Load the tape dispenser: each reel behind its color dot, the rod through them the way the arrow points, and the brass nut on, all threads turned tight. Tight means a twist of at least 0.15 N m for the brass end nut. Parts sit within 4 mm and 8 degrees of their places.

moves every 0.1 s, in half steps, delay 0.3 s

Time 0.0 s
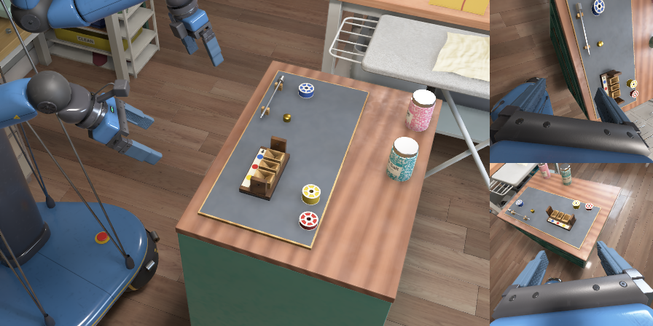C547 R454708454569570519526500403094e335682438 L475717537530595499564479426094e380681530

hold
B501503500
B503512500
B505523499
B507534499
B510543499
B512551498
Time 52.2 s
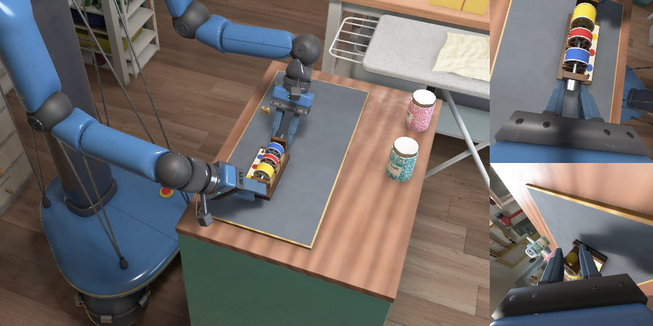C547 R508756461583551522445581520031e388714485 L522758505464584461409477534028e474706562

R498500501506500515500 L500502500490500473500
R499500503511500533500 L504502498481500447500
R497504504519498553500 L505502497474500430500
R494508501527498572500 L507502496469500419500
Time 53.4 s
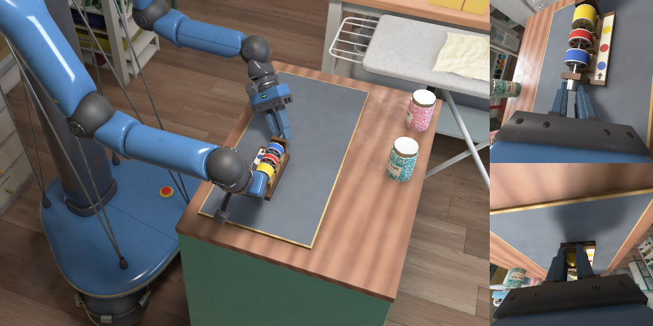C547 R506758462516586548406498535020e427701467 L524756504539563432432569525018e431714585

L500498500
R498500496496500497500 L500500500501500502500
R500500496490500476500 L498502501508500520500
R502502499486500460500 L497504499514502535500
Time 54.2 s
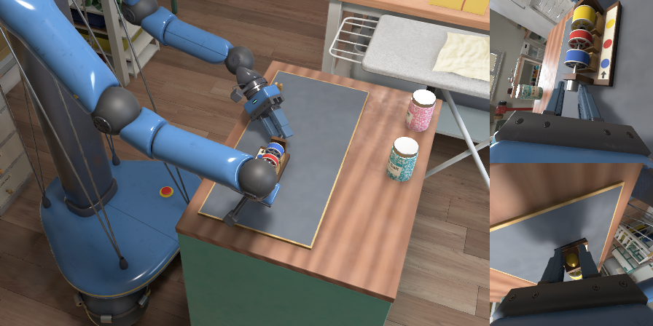C547 R505758461502585553409480535030e432698464 L524756503546552429443579521028e429714586

R511496499470498417500 L492506502532500582500
R510494497469500415500 L492502502534500586500
R508492498470500418500 L490500503532500587500
R505494497475502432500 L490496503529502580500
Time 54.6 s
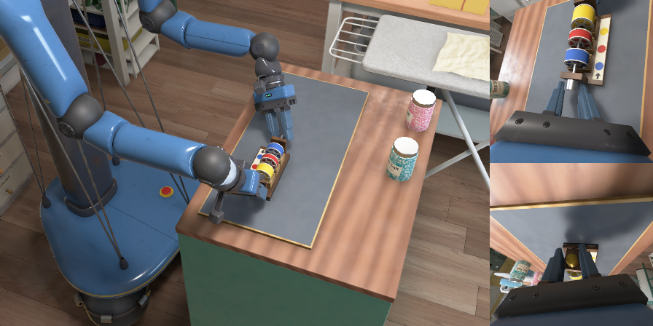C547 R507758461551579534415542532030e402712478 L523757504509582443411532533028e451714574

R503496496482502449482 L492496502526502570482
R501498497489502470500 L495496503517500545500
L498496501
R499500503505500509500 L500500500493500483500
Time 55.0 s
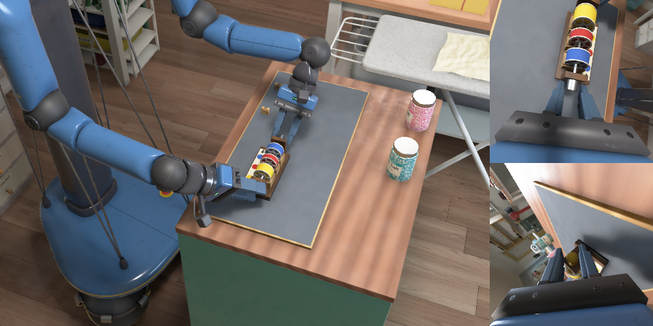C547 R508756461584549522447582519030e389714485 L522758505461584461410474534028e473707563

R499502503512498527500 L504502498483500455500
R496504502519498549500 L504504498474500434500
R495506503525500568500 L507504496471502420500
R494506501529500580500 L509502495470502414500
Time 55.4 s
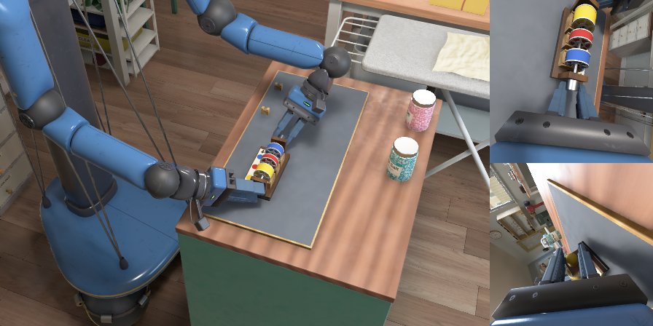C547 R508756461588543520453587518021e388714485 L521757505453581465413464533018e475706562

R492506502531500585500 L509500495468502413500
R492506502531500585500 L509498495470502417500
R492502502528500578500 L507496496475502427500
R492500502526500570500 L504494495478504437500
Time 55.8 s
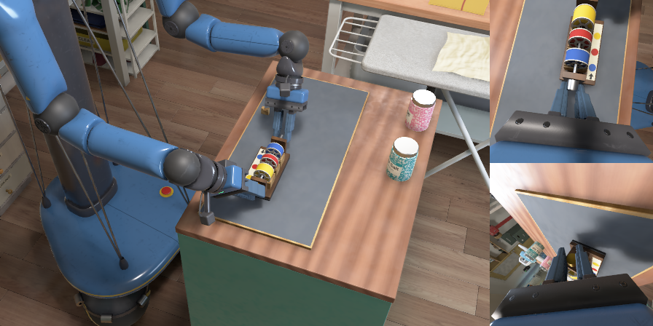C547 R507757461556576533418547531020e406711476 L523757504504583445409526533018e447714576

R492500502522500563500 L503494496481504442500
R494498501518500551500 L501494497483502450500
R494498501515500542500 L502494499488502461500
R496496500508500523500 L500496500493500479500
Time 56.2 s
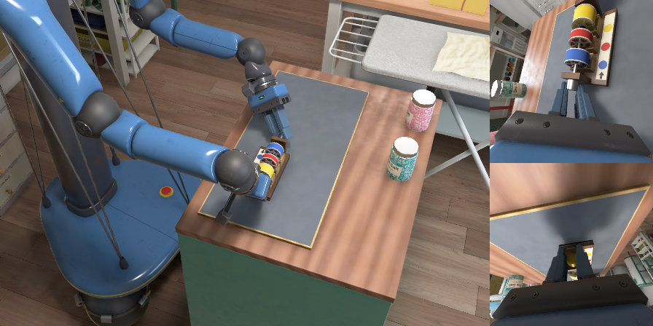C547 R506758462514586549407495535020e426702467 L524756504539562432433570524018e432714584

R497498499502500508500 L500498500498500492500
hold
hold
R499498498499500498510 L500500500502500499511
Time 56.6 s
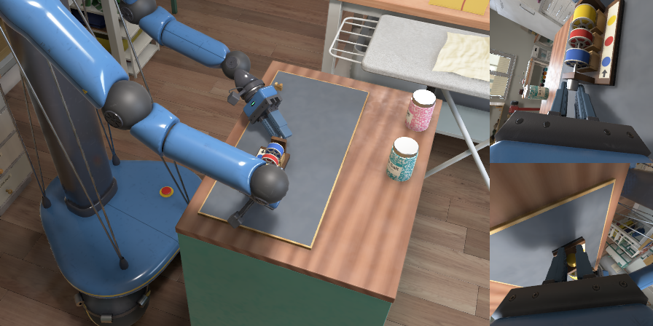C547 R505758462488580558413463533020e442689460 L525756504554541426455588516018e427713588

R498498496497500495500 L499500498502502504500
R500500496492500480500 L499502498508502519500
R503502496486500465500 L497504499513502534500
R504502500480500449500 L496504502519500544500
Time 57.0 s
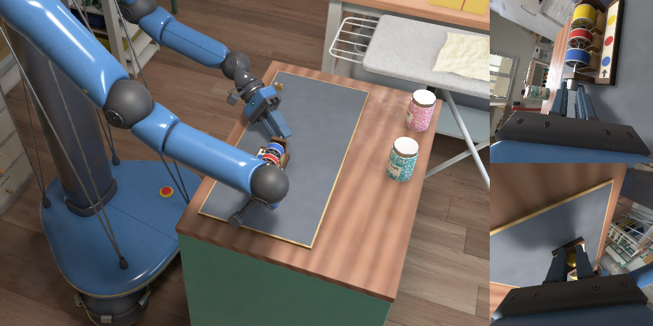C547 R505758462488580559413463533021e441690461 L525756504553541426456588516018e427713588

R506500499476500438500 L495504503522500554500
R506500499475500432500 L496504502524500562500
R511500499473500424500 L495506503529500573500
R511498499470500417500 L493506504532500582500
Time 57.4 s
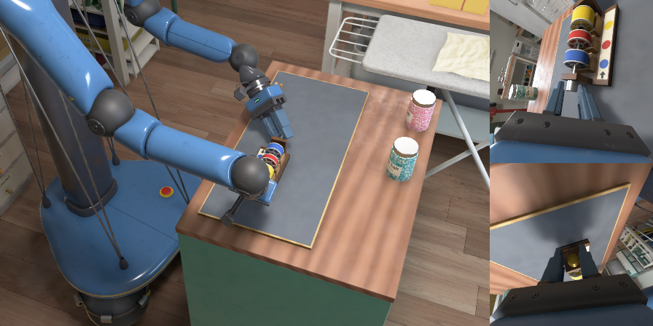C547 R505758461514587548407496536030e422705469 L524757503538562431434570526029e434714583

R510494497469500415500 L490502503532500587500
R508492498470500417500 L490498503532500587500
R505494497474500430500 L492496502530502579500
R503496496480502449500 L492496502527502569500
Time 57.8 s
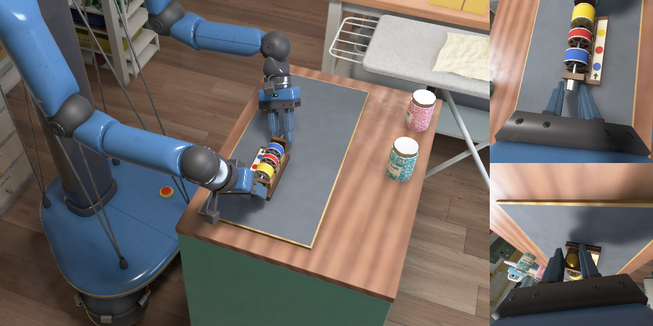C547 R507757461562572530422555530030e397714481 L523758504496585448408517535029e458712570

R501498497488502468481 L495496503519500549481
R499502498
R500500500503500505500 L500500500496500488500
R498500501510500524500 L502502499485500458500
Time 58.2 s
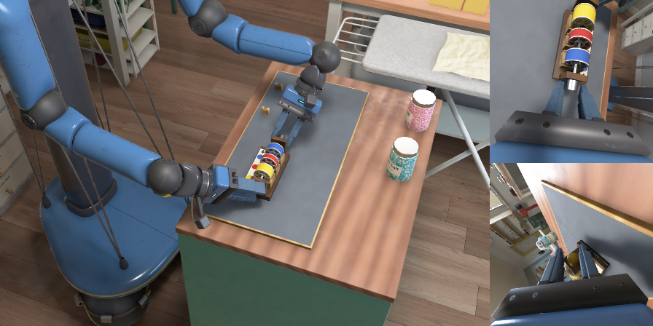C547 R508756460589541519456588517030e387714486 L521757505448579467415458532029e482702559

R497502504516500543500 L504502498476500438500
R495504503524500562500 L505502497472500425500
R495506503529500577500 L509500495467502416500
R492508502533502584500 L509498495468502413500
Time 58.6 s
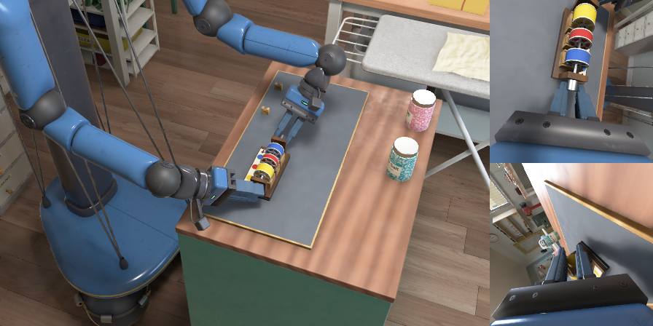C547 R508756460585549521447583520020e390714484 L522757505461584462410474534018e470708565

R490506503534502586500 L509496495469502415500
R490502503530502579500 L507494496473504424500
R492500502527500572500 L505494497476504433500
R492498502523500565500 L504494498480502440500
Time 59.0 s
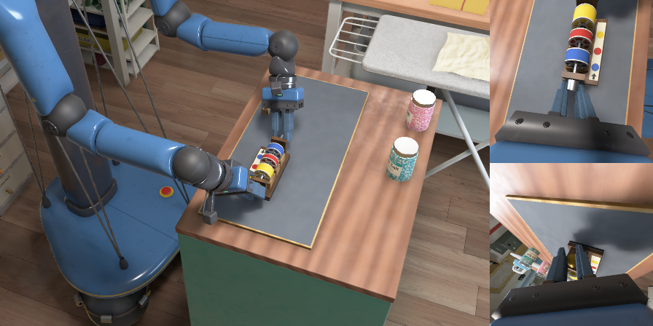C547 R507758461546581536412535534020e412709474 L523757504515579441414539532018e442714579

R494496501520500555500 L502494499482502449500
R494496501517500545510 L500494500487502459510
R496496500510500527500 L500496500494502476500
R498496501501500506500 L500498500499502494500
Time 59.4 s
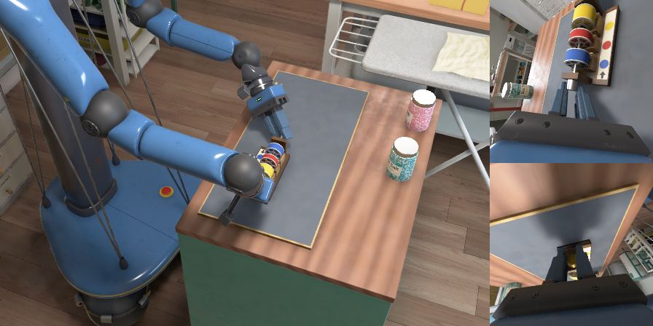C547 R505758462506585552408485535020e430699465 L525756504544555429440577522018e430714585

R502500499492500481500 L497500499506502515500
R504502498486500465500 L496502500512502532500
R504502498480500449500 L496504502519500544500
R506502499476500438500 L496506502522500554500
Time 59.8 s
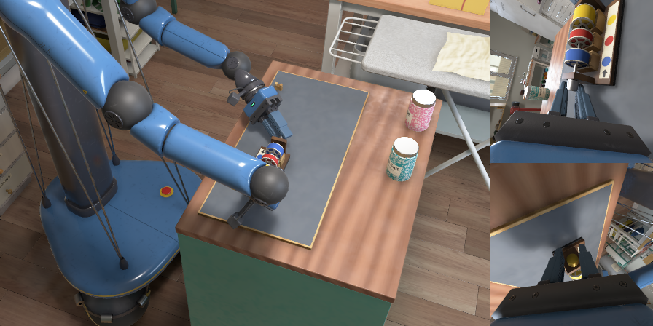C547 R505757462490581558412465534030e438692462 L525756503552543426453587517027e428713587

R508500498475500432500 L496504502523500560500
R510498497473500424500 L495504503528500571500
R510498497470500418500 L491506505531500581500
R508496498470500417500 L491502505534500586500
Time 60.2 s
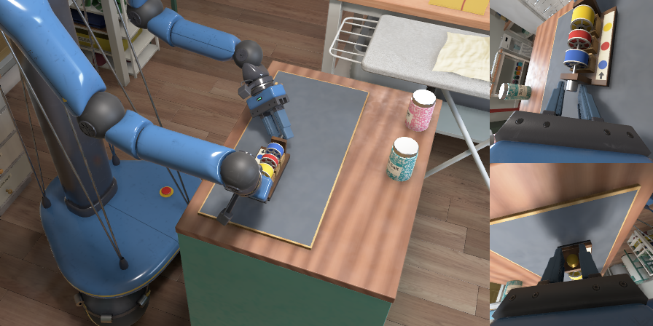C547 R506758461525587544407508536030e416707472 L524757504532568434427562528028e438714581

R508492498470500417500 L490500503535502588500
R505492497473502428500 L492498502531502581500
R503496496481502447500 L492496502526500570500
R501500497487502466482 L493494504518500551482
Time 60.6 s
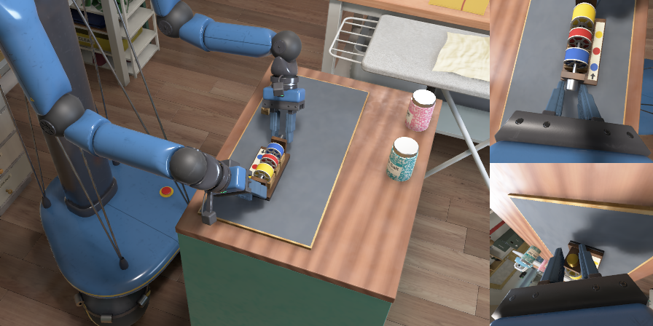C547 R508757461572564527430567526030e392714483 L522758505484587453406502535028e465710567

L496496502509502525500
R500500500502500504500 L500500500498502492500
R499500503509498522500 L502502499487500462500
R497502504517498541500 L504502498477500440500
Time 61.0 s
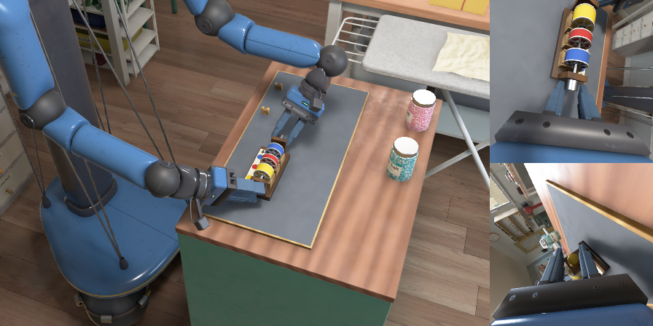C547 R508756460590539518458589516030e386714486 L521757505445577468417454532028e482701559

R495504503523500560500 L507502496470500426500
R494506501528500575500 L508500494467500416500
R492508502532500582500 L509498495468502413500
R490506503532502587490 L509496495469502415500
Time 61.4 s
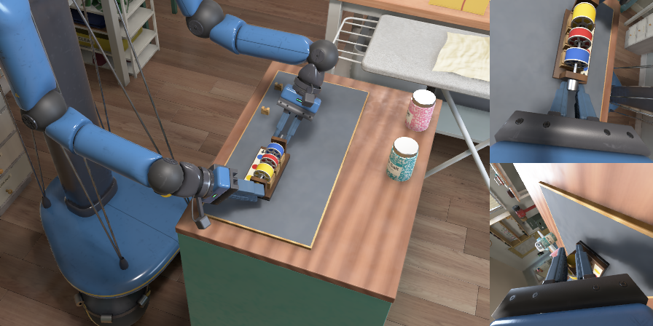C547 R508757461579556523439576523020e393714483 L522757505472586458407487535018e464711568

R490502503530502582500 L507494496473502424500
R492500502528500574500 L505494497476504433500
R492498502524500567500 L505494497479504439500
R494496501518500556500 L501494497482502449500
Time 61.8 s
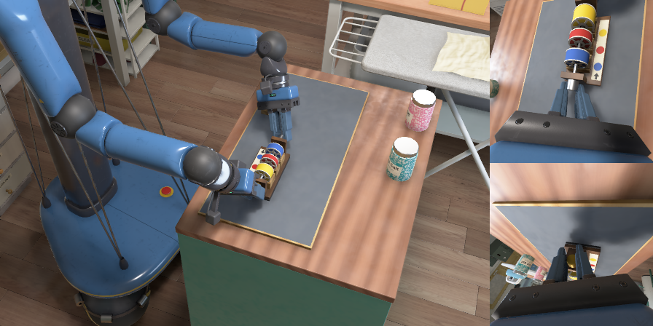C547 R506758461534585541409520535020e417707471 L524757504525574437420552529018e437714581

R494496501517500545511 L500494500487502457510
R496496500510502527500 L500496500493502474500
hold
R502500499494500485500 L497502499507502512500
